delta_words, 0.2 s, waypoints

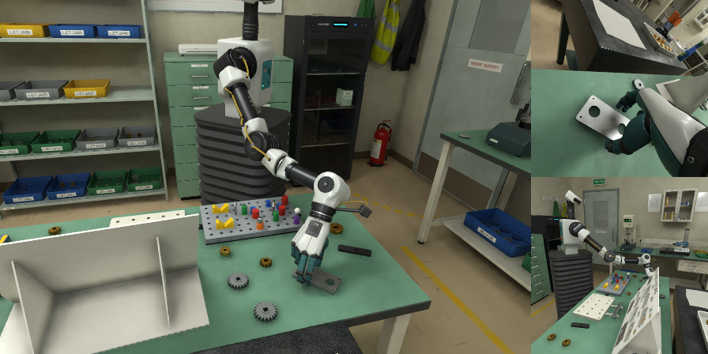R 137 601 661, 0 100 0, -53 0 -85, 64, tips 15 6 125, 23 85 125, 6 86 125, -10 40 66, -21 39 60. Base. Camera 624, 1 45 89, 100 -3 0

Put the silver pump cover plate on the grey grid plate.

R down 10 tipaway 0 close 8t500503500i500495500m500495500r500500500l501500500 B500500500
